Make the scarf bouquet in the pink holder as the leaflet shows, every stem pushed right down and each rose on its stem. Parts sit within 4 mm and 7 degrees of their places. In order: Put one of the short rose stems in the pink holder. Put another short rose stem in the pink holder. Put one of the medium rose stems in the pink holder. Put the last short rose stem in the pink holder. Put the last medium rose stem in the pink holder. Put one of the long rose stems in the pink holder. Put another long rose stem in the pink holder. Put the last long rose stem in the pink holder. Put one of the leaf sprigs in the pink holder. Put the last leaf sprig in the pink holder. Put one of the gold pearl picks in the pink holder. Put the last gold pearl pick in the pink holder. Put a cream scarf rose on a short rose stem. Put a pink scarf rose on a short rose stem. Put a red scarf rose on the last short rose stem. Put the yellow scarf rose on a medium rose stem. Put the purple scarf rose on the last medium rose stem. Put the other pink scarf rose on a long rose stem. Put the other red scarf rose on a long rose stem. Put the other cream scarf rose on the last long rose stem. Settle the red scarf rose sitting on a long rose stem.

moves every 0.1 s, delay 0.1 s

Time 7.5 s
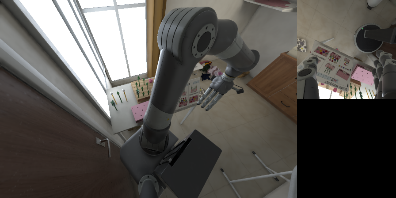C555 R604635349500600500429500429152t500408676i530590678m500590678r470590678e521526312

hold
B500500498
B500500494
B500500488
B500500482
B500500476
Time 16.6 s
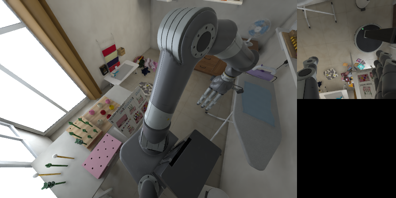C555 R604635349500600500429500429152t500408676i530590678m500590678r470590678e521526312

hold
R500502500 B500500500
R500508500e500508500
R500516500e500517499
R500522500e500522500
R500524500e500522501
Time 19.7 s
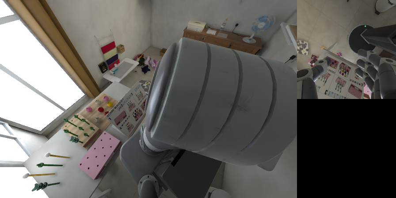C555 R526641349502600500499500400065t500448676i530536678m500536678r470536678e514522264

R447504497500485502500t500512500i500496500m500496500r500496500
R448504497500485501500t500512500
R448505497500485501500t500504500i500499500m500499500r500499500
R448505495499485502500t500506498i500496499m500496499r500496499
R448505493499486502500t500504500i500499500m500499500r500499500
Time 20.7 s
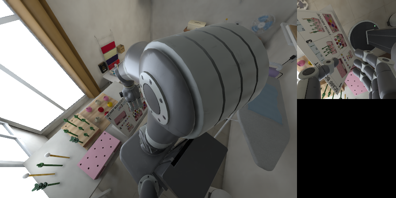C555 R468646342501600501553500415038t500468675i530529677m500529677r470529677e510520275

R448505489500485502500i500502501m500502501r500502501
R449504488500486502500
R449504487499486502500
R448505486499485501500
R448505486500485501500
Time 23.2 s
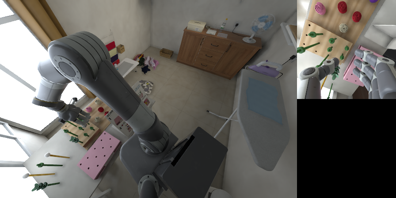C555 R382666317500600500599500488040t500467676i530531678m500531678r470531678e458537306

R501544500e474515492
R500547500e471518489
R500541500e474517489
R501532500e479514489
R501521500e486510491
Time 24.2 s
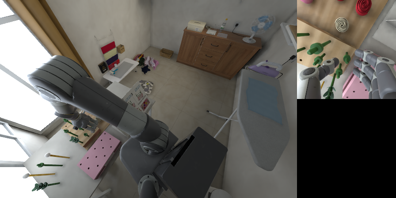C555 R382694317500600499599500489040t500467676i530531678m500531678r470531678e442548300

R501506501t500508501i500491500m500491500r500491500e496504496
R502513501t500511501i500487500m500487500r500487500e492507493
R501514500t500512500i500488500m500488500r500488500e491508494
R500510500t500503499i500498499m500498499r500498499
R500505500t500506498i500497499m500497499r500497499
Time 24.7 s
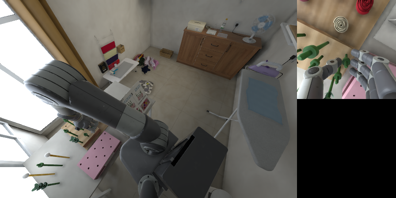C555 R383699317500600499599500489021t500477676i530519678m500521679r470519678e438551298

Rm500496498r500498499
R500500500
Rm500495499
Rt500504499i500499500r500499500
hold
R500499500
R500493500
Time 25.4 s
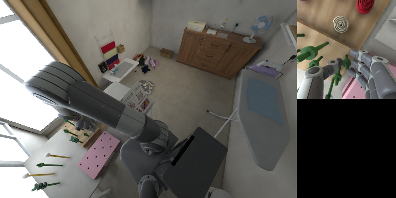C555 R383699317500600499599500489020t500478676i530517677m500521678r470517677e438551298

R500485500t500503499
R501475500
R501467499
R501460497500499500500
R502459495500497500500t500502500
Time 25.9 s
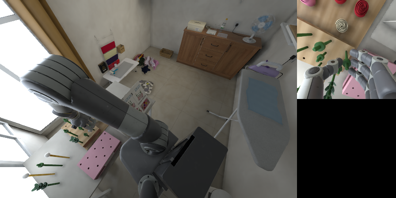C555 R383684316499600499599501489020t500478676i530517677m500521678r470517677e447542294

R505467488500491500500
R509477480500485499500
R511486474500482499500t500503499
R512492471500482499500
R512497471500482499500
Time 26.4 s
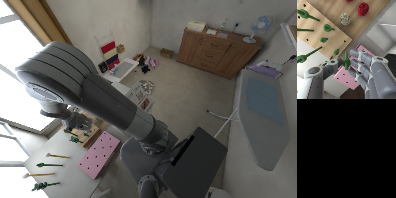C555 R388672305499600500599501516020t500478676i530517677m500521678r470517677e457534290

R512500470500482500500
R513501470500482500500
R513502470500482499500
R512502471500482499500
R513502471499482500500
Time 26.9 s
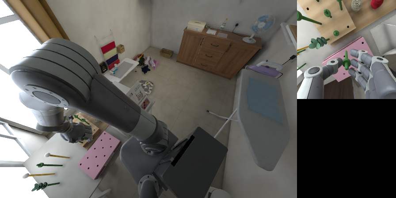C555 R395673289500600500587500549020t500478676i530517677m500521678r470517677e462531285

R513501471499483500500
R513501470500483500500
R513502470500482500500
R513502470499482499500
R513502471499482499500
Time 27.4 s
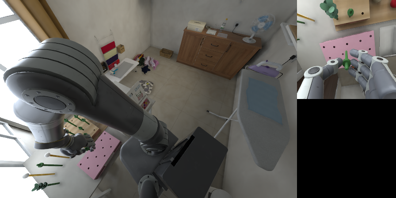C555 R402674272500600500565500576020t500478676i530517677m500521678r470517677e465529282

R512502471500482500500
R512503470500482500500
R513504471500483500500
R512507473499484500500e497501496
R510510477499485500500e493503497
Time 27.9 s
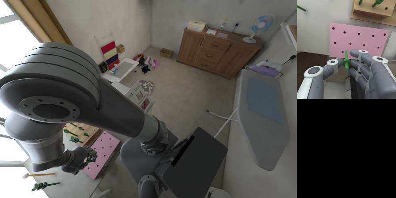C555 R409676256500600500536500593020t500478676i530517677m500521678r470517677e466529278

R506510486500491500500e493504497
R503508494e494503498
R501505499
hold
hold
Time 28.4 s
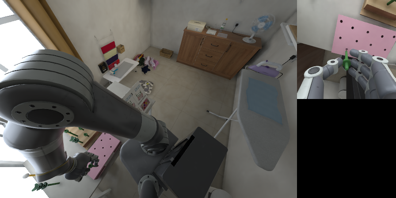C555 R411680252500600500529500596020t500478676i530517677m500521678r470517677e463531276

hold
R499503500
R498507501500500499500
R497508501501500498500
R497508501
R499508500
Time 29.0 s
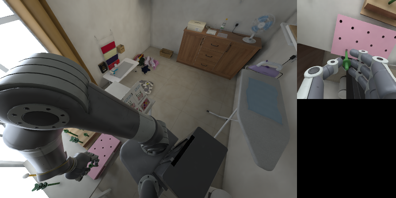C555 R410683252502600501529499596020t500478676i530517677m500521678r470517677e459533276

R501507501
R501504501
hold
R500500500
hold
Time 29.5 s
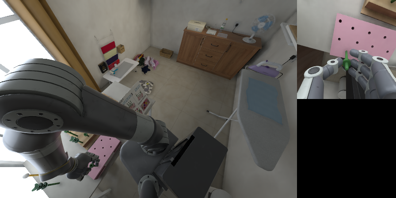C555 R410686253502600501529499596020t500478676i530517677m500521678r470517677e457534275

hold
R500504500
R500509500
R499515500
R500519500
R500520500
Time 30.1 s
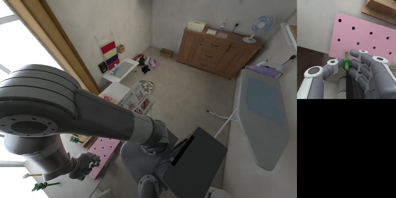C555 R410692253502600501529499596020t500478676i530517677m500521678r470517677e452537274

R500519500
R500515500
R500510500
hold
R500501500
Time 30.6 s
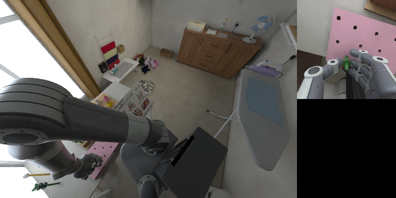C555 R409699253502600501529499596019t500478676i530517677m500521678r470517677e447541272

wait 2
Rt500502500m500496499
Rt500501500m500499500
Rt500499500i500501500m500501500r500501500
Rt500498500i500503500m500502500r500503500
Rt500496500i500504500m500503500r500504500
Rt500495500i500505500m500504500r500505500
Rt500491500i500511501m500508500r500510501
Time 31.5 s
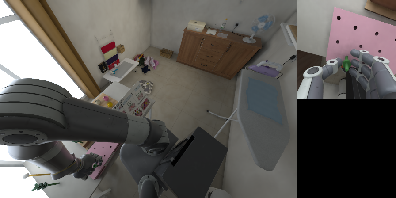C555 R409699252502600501529499596026t500475676i530521677m500524679r470521677e447541272

Rr500509501
Ri500507500r500507500
Ri500503500r500504500
hold
hold
hold
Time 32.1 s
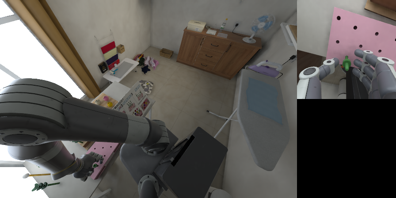C555 R409699252502600501529499596040t500467676i530530678m500531679r470530678e447541272

R500499501
R500498501
R501493500
R500486500
R499475502
R497465506500499500500
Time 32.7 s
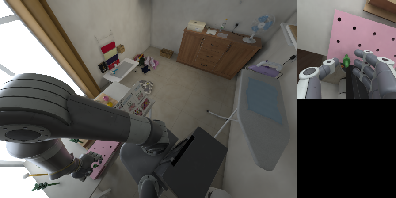C555 R409692253502600501529499596040t500467676i530530678m500531679r470530678e452537274

R492458512500493500500
R488458518500488500500
R485464524500485499500
R482472527500483499500
R481479527500482500500
